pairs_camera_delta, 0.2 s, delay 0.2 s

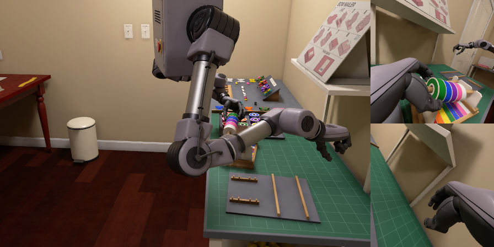R 463 93 977, 41 80 43, 80 -55 25, 30, tips 15 24 124, 22 69 125, 5 69 126, -11 40 66, -27 38 59. L 229 -28 1503, -14 83 -54, -91 11 41, 52, tips 15 -13 124, 23 -80 125, 5 -80 125, -12 -43 55, -28 -40 51. Base. Camera 670, 0 -93 -38

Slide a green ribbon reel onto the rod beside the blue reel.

R: position x=+0 y=+0 z=+0 thumb thumb_x=+0 thumb_y=+0 thumb_z=+1 index index_x=+0 index_y=+0 index_z=+0 ring ring_x=+0 ring_y=+0 ring_z=-1 little little_x=+0 little_y=+0 little_z=+0 | L: position x=+0 y=+1 z=+0 grip=+3 thumb thumb_x=+0 thumb_y=+1 thumb_z=+0 index index_x=+0 index_y=-1 index_z=+0 middle middle_x=+0 middle_y=-1 middle_z=+0 ring ring_x=+0 ring_y=+0 ring_z=+0 little little_x=+0 little_y=+0 little_z=+0 | base forward=+0 left=+0 turn_left=+0.0
